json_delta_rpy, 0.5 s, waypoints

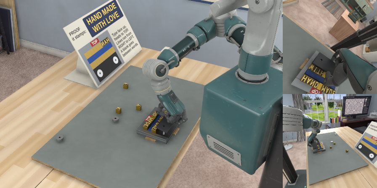R 366 -64 52, 23 9 -97, -92 -30 -25, 25, tips 17 20 107, 16 73 108, 6 45 63, -11 42 56, -22 42 51. Camera -283 707 885, 59 -57 -58, -70 -72 0

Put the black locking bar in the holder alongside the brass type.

{"arm": {"position": {"x": -1.8, "y": -0.4, "z": -6.7}, "rotation": {"roll": -0.7, "pitch": 0.8, "yaw": 0.0}, "grip": 0.10, "thumb": {"thumb_x": 0.8, "thumb_y": 14.7, "thumb_z": -4.8}, "index": {"index_x": 2.3, "index_y": -13.9, "index_z": -5.3}, "middle": {"middle_x": 0.0, "middle_y": -0.5, "middle_z": 0.2}, "ring": {"ring_x": -0.2, "ring_y": 0.2, "ring_z": -0.2}, "little": {"little_x": 0.6, "little_y": -0.4, "little_z": 0.4}}}
